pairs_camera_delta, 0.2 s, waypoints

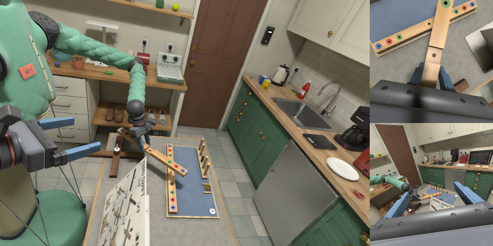R -241 25 477, 61 -17 78, 74 47 -47, 110. L -206 120 1071, 15 92 37, -54 39 -75, 36. Camera 872, 21 -80 -57

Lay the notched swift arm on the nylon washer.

R: position x=+0 y=+0 z=+0 rotation rx=+0.0 ry=+0.0 rz=+0.0 | L: position x=-41 y=-14 z=-5 rotation rx=+1.9 ry=-7.2 rz=-5.0 grip=-35
